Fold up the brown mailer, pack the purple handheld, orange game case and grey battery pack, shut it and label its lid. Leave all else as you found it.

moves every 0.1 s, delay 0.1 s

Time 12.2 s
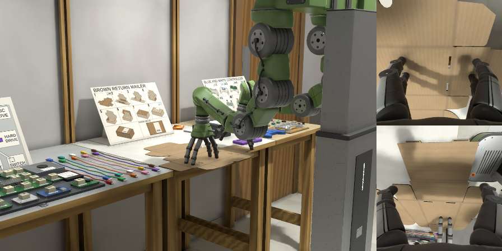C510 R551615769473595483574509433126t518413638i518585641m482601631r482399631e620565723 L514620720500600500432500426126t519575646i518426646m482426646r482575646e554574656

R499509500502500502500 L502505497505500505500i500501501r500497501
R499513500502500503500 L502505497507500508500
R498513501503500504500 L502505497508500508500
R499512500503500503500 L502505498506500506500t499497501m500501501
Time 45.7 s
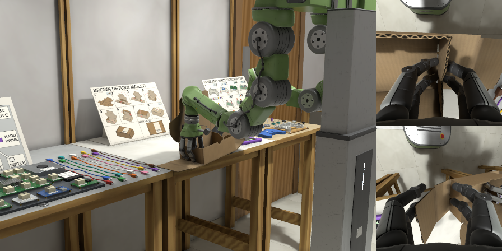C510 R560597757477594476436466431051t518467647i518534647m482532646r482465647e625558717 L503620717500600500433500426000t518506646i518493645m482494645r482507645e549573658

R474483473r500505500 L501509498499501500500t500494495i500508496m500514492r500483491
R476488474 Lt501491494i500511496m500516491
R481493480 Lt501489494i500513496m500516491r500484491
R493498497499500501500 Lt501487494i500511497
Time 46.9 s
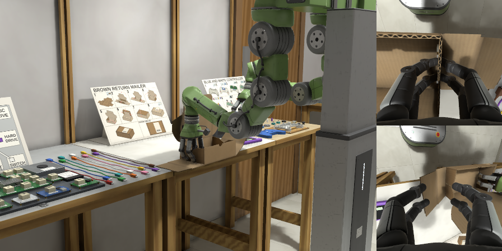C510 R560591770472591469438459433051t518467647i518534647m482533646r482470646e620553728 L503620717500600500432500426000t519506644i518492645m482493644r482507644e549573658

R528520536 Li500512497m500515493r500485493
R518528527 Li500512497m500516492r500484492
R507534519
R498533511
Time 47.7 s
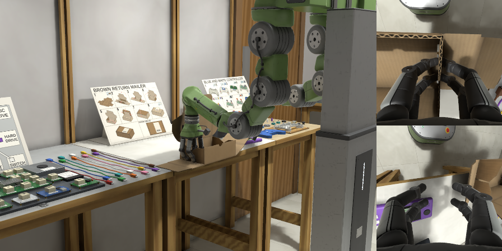C510 R570610789471590468439457434051t518467647i518534647m482533646r482468646e619557738 L503620717500600500432500426000t519506645i518493645m482494644r482507644e549574658

hold
R496502496t500503500i500497500m500497500r500502500
R492503491t500505500i500495500m500495500r500504500
R488494486t500503499i500495499
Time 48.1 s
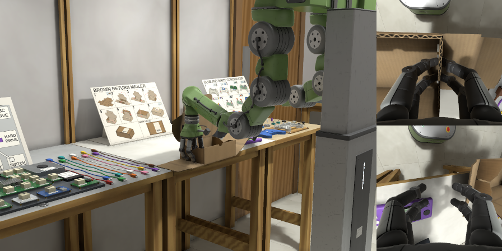C510 R569610788471591469438458433049t518468647i518533647m482532646r482468646e619558738 L503620717500600500432500426000t519506645i518493645m482494644r482507644e549574658

R485482483t500514496i500481495m500481495r500519495
R484477481t500522493i500472490m500470489r500531489
R483477480502500498500t500498501i500507502m500505501r500497501
R482477479504500496500i500518505m500516505
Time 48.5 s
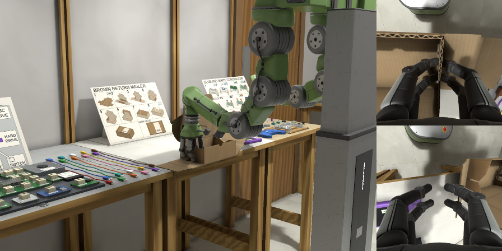C510 R564605782471591469438458433013t518483643i518512642m482513642r482487642e619557734 L503620718500600500432500426000t519506645i518493645m482494644r482507644e549574658

R480477477506500494500t500487504
R476481473508500492500i500519505m500517505
R475483472511500490500i500514503m500512503
R475486472512500489500m500506501
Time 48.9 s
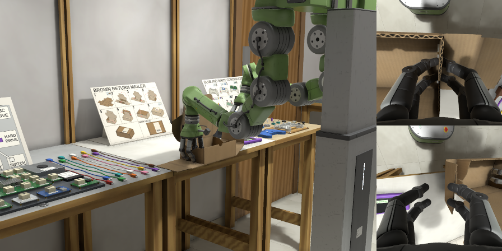C510 R556595774479595478435469430038t518472647i518527646m482527647r482473646e616554730 L503620717500600500432500426000t519507645i518493645m482494644r482507644e549574658

R476489473512500489500m500499500
R479495476510500490500i500502500m500496499
R481500479507500493500i500500499
R484507483i500499500
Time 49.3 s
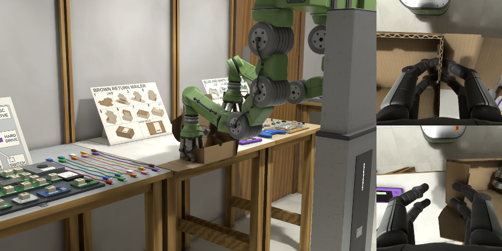C510 R546591763494600495432492427046t518472647i518534648m482530647r482473646e610551725 L503620717500600500432500426000t519507645i518493646m482494644r482507644e549574658

R488511487499500501500i500498500
R492513490496500504500i500497500e502509499
R494513492493499507500i500498500e505510500
R495516494490500509500 L501506498500500500500e503501497
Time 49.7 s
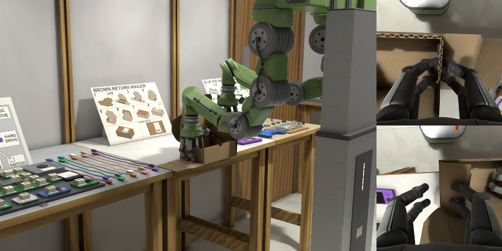C510 R541594757495600495432492427042t518472647i518530647m482529647r482473646e608553724 L503620717500600500432500426000t519507645i518493646m482494644r482507644e549574658

R495518495488500511500 L501504497e503500496
R496520495488500512500i500501500 L501502498501499501500e504499496
R497520496488500511500i500501500 L501501498
R498518497491500509500 L501500498501500501500
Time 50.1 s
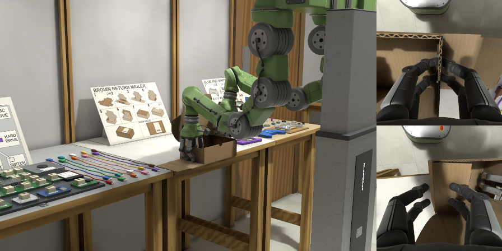C510 R538601755481596479435471430040t518472647i518528647m482528647r482472646e611560724 L503620717500600501433500426000t519506645i518493646m482493644r482507644e550573657

R499516497494500506500 L501499498
R500513497497500504500i500499500 L502500498500500501500i500505496m500510495r500489495
R500511498 Li500506496m500515492r500484492
R500511499500500500500 L501501499i500507495m500516491r500484491
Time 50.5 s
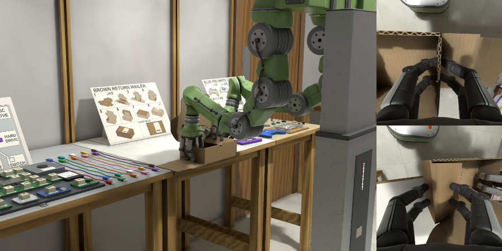C510 R537608753471591469439458433041t518472647i518529647m482528647r482472646e614564725 L503619717498600502432500426000t520506645i518492647m482493644r482507644e550573657

R501511500 Li500513493
R502512501 Lt500489494i500517492
R503512502 Li500516493r500484491
R504511503m500499500
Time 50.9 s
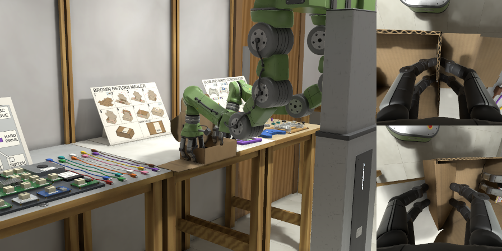C510 R537612754471591469439458433041t518472647i518529647m482529647r482472646e614565724 L503619717498600501432500426000t520504644i518490645m482493644r482507644e550573657

R504509503
R503505502i500498500
Rm500498500
hold
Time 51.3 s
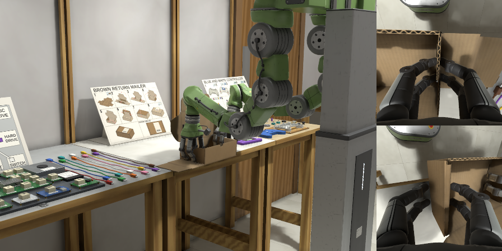C510 R538615755471591469439458433041t518472647i518529647m482529647r482472646e615566724 L503619717498600501432500426000t520504644i518490645m482493644r482507644e550573657

Ri500497500
R501500500501500499500t500503500i500499500m500499500r500502501
R498499497504500497500t500506500r500504501
R496497495507500494500r500505500
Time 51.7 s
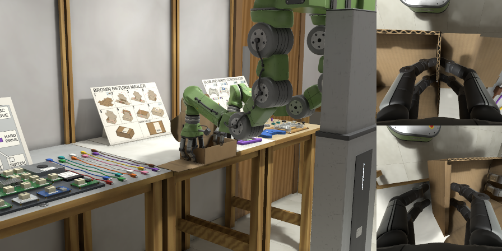C510 R538615755472591470438459433040t518474647i518529647m482529647r482473647e615566724 L503619717498600501432500426000t520504644i518490645m482493644r482507644e550573657

R497498496510500491500t500505500r500506500
R499501498510500491500t500501500r500503500
R500502499509500492500t500514495i500481494m500481494r500518493
R501502500508500493500t500525489i500464485m500463485r500534484
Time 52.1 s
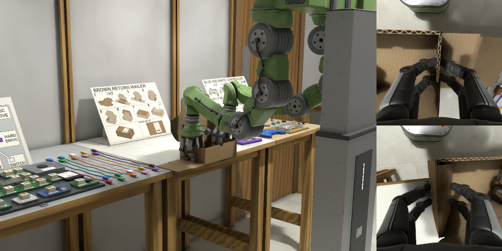C510 R538616754483597482434475429036t518477647i518529647m482529647r482477647e612565723 L503619717498600501432500426000t520504644i518490645m482493644r482507644e550573657

R501501501506500495500t500532483i500455476m500455476r500543474
R501501501504500496500i500465481m500465481r500537477
R502501501504500497500t500525486i500471485m500470484
R502500500503500497500t500523487i500474486m500473486r500534479
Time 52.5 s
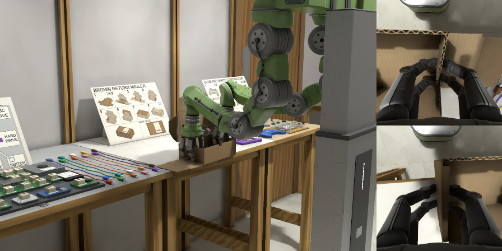C510 R538617755491599490433487427003t518490642i518509640m482509640r482491642e610564723 L503619717498600501432500426000t520504644i518490645m482494644r482507644e550573657

R502500500502500497500 L502503500500500499500
R502500501502500498500m500472484r500533479 L501505500499500499500
R502500501i500471483m500471483 L501506500499500499500
L501506499499500499500
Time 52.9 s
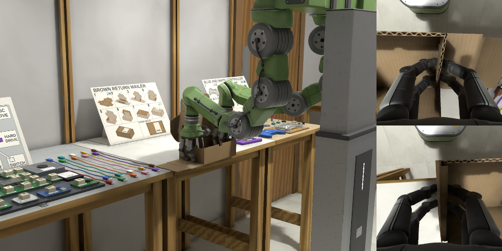C510 R539617755494600494432491427003t518492642i518511642m482511642r482492643e610564722 L503620717499600501432500426000t520504644i518490645m482494643r482507643e550573657

L501506499
R501500501 Li500509499m500510497r500489497
L501506499i500510499m500513495r500487496
Lm500514494r500487495
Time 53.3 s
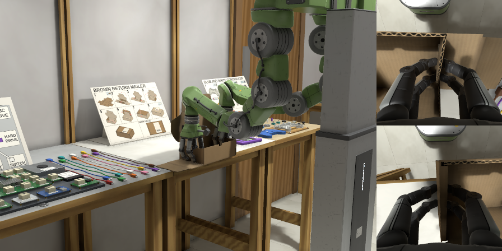C510 R539617755494600494432491427003t518492642i518511642m482511642r482492643e610564722 L503620717500600501432500426000t520504644i518491645m482493644r482507644e550573657

Li500511499m500515493r500485493
Li500512497m500516491r500484491
Li500513496
hold
Rt500515492i500480490m500480490r500523487
Rt500504498i500495498m500495498r500506497
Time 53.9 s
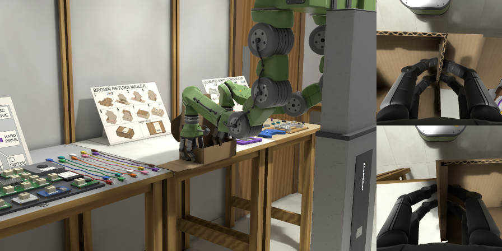C510 R539617755494600494432491427004t518491643i518511642m482511642r482491643e610564722 L503620717500600500432501426000t520505645i518492646m482493644r482507644e549573658

Rt500499500i500501500m500501500r500499500
Rt500499500
Rt500498500i500501500m500501500r500499500
Rt500498500i500501500m500501500r500498500
Rt500492501i500506501m500506501r500491501
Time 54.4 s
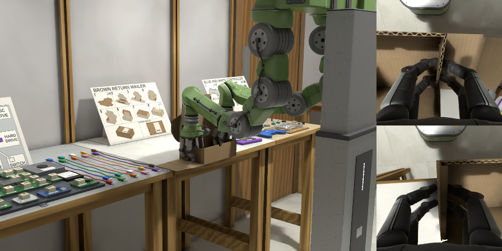C510 R539617755494600494432491427009t518489643i518514643m482514643r482490643e610564722 L503620717500600500432500426000t520505645i518492646m482493644r482507644e549573658

Rt500490502i500510502m500510502r500489502
Rt500491503i500510503m500510503r500490503
Rt500494502i500505502m500505502r500493502
R499497500501500500500t500496501
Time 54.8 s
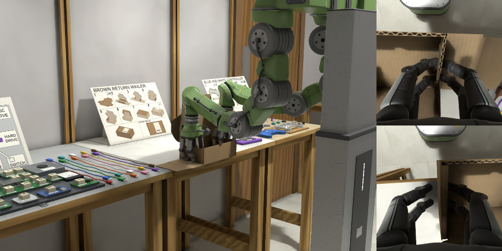C510 R539617755494600494432491427029t518478646i518524645m482524645r482479646e610564722 L503620717500600500432500426000t520505645i518492646m482493644r482507644e549573658

R496489500503500498500i500501501m500501501
R494480499504500496500
R496471499r500499500
R499467501
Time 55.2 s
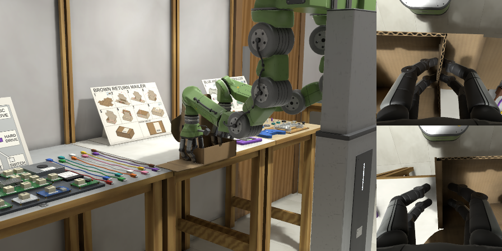C510 R538611755497600498432497426034t518475646i518525646m482525647r482476646e607561722 L503620717500600500432500426000t520505645i518492646m482493644r482507644e549573658

R502469503
R505477505499500500500
R509491509498500501500
R510501510498500502500
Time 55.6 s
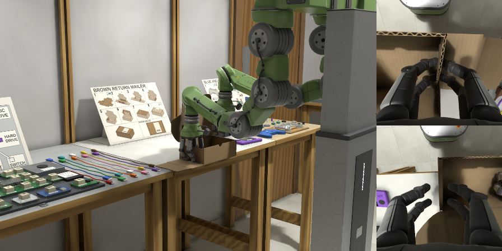C510 R539599757497600497432496427034t518475646i518525647m482525647r482475646e606556723 L503620717500600500432500426000t520505645i518492646m482493644r482507644e549573658

R506507507498500501500
R502510502
R500511500
R500510500
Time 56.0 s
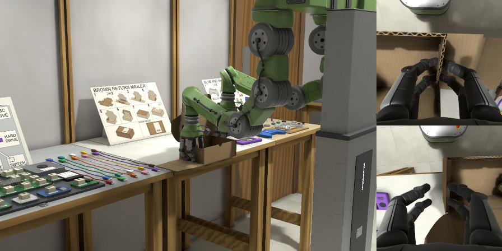C510 R541603760495600495432493427034t518475646i518525646m482525647r482475646e608557724 L503620717500600500432500426000t520505645i518492646m482493644r482507644e549573658

R501511500
R501513501
R501514501
R502514501i500501502m500501502
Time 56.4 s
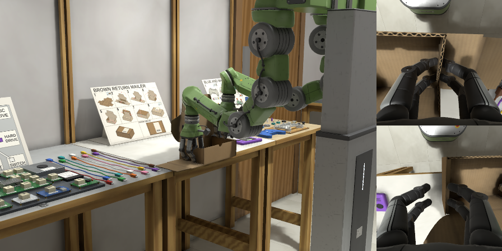C510 R541604759494600494433492427033t518475646i518524645m482524645r482475646e608559724 L503620717500600501432501426000t520505645i518492646m482493644r482507644e549573658

hold
R502511501m500502503
R501504501i500502503
R501497501m500502503 L501507499499500500500
